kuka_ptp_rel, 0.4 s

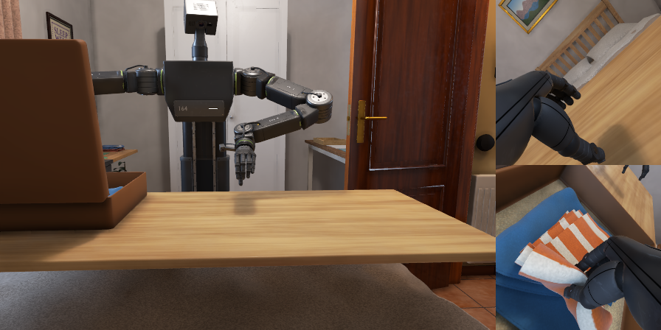R joints 84 69 -109 67 131 -71 -106, 457 -458 886, 0 -10 -99, 0 99 -10, 6, tips 13 29 104, 18 49 106, 1 47 106, -11 43 103, -23 40 92. L joints 62 53 -103 127 -11 -73 99, 478 150 893, 42 -1 -91, -91 5 -42, 69, tips 12 2 104, 18 -80 105, 3 -80 105, -11 -80 103, -24 -81 89. Torso joints 746. Base. Camera 1470 128 1090, -99 4 -15, 5 100 0

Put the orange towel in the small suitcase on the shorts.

R: PTP_REL {A1 -0.18, A2 -0.06, A3 0.04, A4 -0.22, A5 0.08, A6 0.01, A7 -0.21}
R: GRIP(0.0)
R: SET_thumb({thumb_x -3.6, thumb_y -16.4, thumb_z 14.5})
R: SET_index({index_x 1.5, index_y 12.6, index_z 8.0})
R: SET_middle({middle_x -0.1, middle_y 7.6, middle_z 4.0})
R: SET_ring({ring_x -0.7, ring_y 5.6, ring_z 1.0})
R: SET_little({little_x 0.0, little_y 3.0, little_z 0.0})
L: GRIP(69.9)
